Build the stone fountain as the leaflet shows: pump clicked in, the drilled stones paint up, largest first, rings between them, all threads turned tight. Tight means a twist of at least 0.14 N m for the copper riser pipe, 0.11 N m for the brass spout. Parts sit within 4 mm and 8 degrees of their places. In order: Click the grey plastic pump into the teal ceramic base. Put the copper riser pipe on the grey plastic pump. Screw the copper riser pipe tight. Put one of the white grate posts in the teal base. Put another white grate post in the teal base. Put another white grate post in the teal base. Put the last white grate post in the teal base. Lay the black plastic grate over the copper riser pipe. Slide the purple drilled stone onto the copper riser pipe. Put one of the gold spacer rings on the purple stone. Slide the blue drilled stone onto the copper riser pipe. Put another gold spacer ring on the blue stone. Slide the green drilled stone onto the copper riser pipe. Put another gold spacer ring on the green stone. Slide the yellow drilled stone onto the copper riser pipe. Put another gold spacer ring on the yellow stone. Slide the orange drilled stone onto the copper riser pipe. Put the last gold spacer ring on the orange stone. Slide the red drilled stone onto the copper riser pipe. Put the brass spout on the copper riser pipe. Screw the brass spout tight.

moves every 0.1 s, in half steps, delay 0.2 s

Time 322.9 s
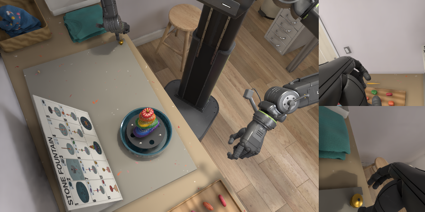C562 R467746483500600500528500596043t512512604i520567605m505567605r492534555l482533550e455645504 L562670305450585486530533590020t513484591i514438591m505463562r491466556l482467550e661631362

R500536500500502502500
R500544500t500503500i500497500m500497500
R500544500t500505500i500495500m500495500
R500540500i500495500m500495500
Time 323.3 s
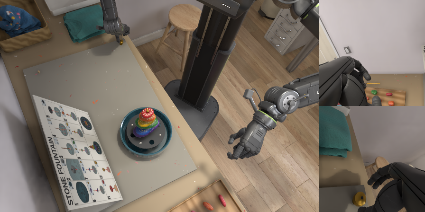C562 R467752482500600500529500596040t513513604i520565605m505566605r492534555l482533550e455648502 L562670305450586486530533590020t513484591i514438591m505463562r491466556l482467550e661631362

R502526502t500504500i500495500m500495500
Rt500504500i500495500m500495500
R502504502t500504500i500495500m500495500
Rt500504500i500495500m500495500
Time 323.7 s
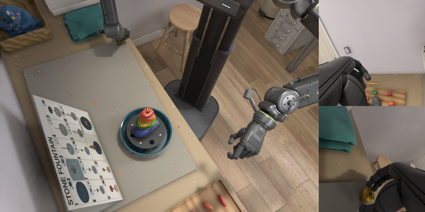C562 R467756482500600500529500596030t513518604i520560605m505560605r492534555l482533550e456652500 L562670305450585486530533590020t513484591i514438591m505463562r491466556l482467550e661631362

Rt500504500i500495500m500495500
Rt500504500i500501500m500495500
Rt500502499i500498499m500499499
Rt501509498i499495499m500496498r500500499l500500499
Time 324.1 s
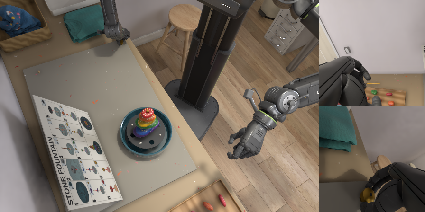C562 R467756482500600500529500596023t513521605i520556605m505555606r492534555l482533550e456652500 L562670306450585486530533590020t513484591i514438591m505463562r491466556l482467550e661631362

Rt501513496i499493498m500494497r500500498l500500498
Rl501500498
Ri499493498m500494498r500500498l501500498
Rt501512497r500500498l501500498
R502496500t501513497m500493498r500500498
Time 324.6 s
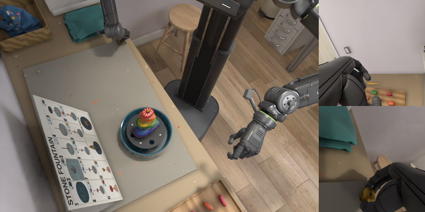C562 R467756482500600500529500596021t513522604i520555605m505555605r492534553l483533547e456652500 L562670305450585486530533590020t513484591i514438591m505463562r491466556l482467550e661631362

R503484496500504500500r500500498l500500498
R504466484500508500500r500500498l500500498
R513452453500518500500t501514496r500500498e486478486
R521442420500528500500r500500498l500501498e479478463
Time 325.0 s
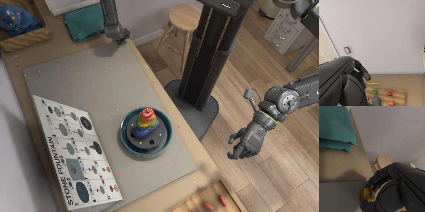C562 R467754481500600500530500595020t513522604i520555605m506555605r492534550l482533545e456651500 L562670306450585486530533590020t513484591i514438591m505463562r491466556l482467550e661631362

R532436387500536500500t501515496i499492498m499493497r500501498e473478437
R539432368500540498500t501516495m499492497e471478419
R546428361500542498500t502517495i499491498l500501499e471472407
R553426358500544498500r500501499e474466399
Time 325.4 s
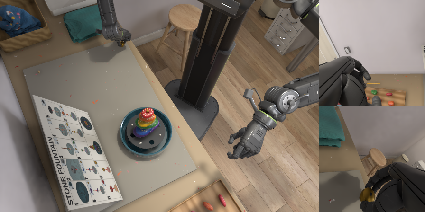C562 R471745466499600500546501589020t513522604i520555605m505555605r492535548l482534544e452647492 L562670306450586485530533590020t513484591i514438591m505463562r491466556l482467550e661631362

R556424361500546500500e478462398
R558422361500548500500e484462399
R556424361500550500500e491466406
R555424358500552500500e498476413
